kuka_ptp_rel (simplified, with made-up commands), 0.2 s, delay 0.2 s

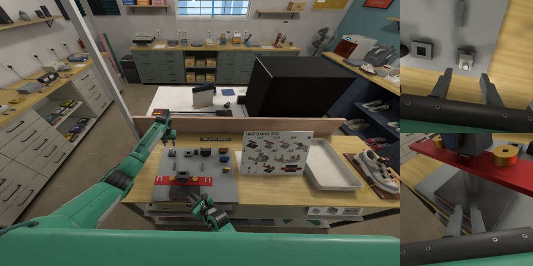R joints -21 5 -33 103 -164 25 -27, 376 53 70, 62 61 -50, 70 -71 0, 14. L joints 39 13 -29 65 27 -96 19, 686 218 136, 0 0 -100, 0 100 0, 49. Torso joints 918. Base. Head 1 47. Camera 134 2 849, 68 1 -73, 2 -100 0

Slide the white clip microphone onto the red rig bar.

L: PTP_REL {A1 -0.18, A2 -0.21, A3 -0.09, A4 -0.73, A5 -0.18, A6 0.80, A7 -0.12}
